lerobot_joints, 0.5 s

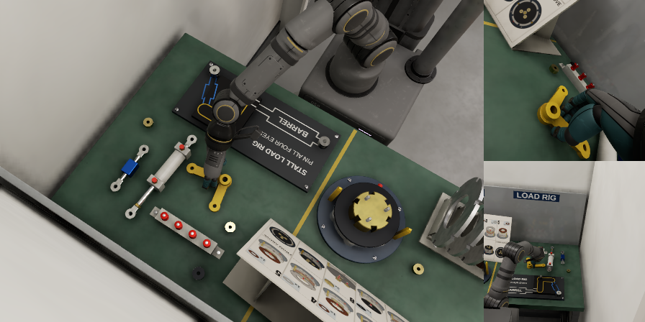R joints 29 27 2 105 52 27 -80, 521 -154 12, 1 1 -100, 99 17 1, 17, tips 12 24 104, 18 53 105, 3 54 105. Torso joints 522. Base. Camera 789 38 1066, -30 -14 -94, -53 85 4
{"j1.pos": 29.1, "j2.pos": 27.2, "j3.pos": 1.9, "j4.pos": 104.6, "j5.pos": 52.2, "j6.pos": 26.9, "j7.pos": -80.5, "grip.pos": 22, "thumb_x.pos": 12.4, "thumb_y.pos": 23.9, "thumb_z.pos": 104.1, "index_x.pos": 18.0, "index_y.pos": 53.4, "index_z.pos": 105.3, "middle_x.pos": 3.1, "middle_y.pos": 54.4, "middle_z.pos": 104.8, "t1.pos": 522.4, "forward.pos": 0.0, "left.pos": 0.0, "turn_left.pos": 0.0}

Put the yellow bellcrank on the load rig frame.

{"j1.pos": 25.1, "j2.pos": 20.7, "j3.pos": -2.8, "j4.pos": 104.7, "j5.pos": 45.3, "j6.pos": 30.7, "j7.pos": -69.3, "grip.pos": 3, "thumb_x.pos": 14.9, "thumb_y.pos": 46.6, "thumb_z.pos": 95.4, "index_x.pos": 17.1, "index_y.pos": 37.5, "index_z.pos": 99.5, "middle_x.pos": 3.5, "middle_y.pos": 46.8, "middle_z.pos": 102.1, "t1.pos": 522.4, "forward.pos": 0.0, "left.pos": 0.0, "turn_left.pos": 0.0}
